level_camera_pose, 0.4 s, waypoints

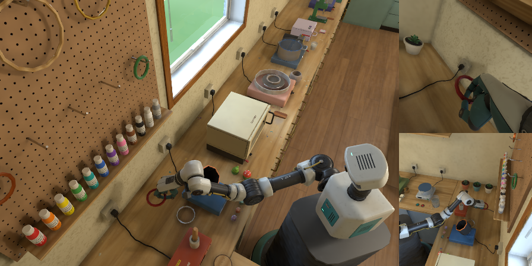R -154 1093 579, -15 99 -9, -99 -15 2, 0, tips 18 35 105, 19 55 108, 6 45 63, -11 42 56, -22 42 51. Camera 1303, 0 75 66, 100 0 0
R461773395485599491401485502000t500500500i500500500m500500500r500500500l500500500

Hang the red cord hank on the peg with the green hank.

R461750395485599491401486502000t501513493i503485490m500499500l501499501
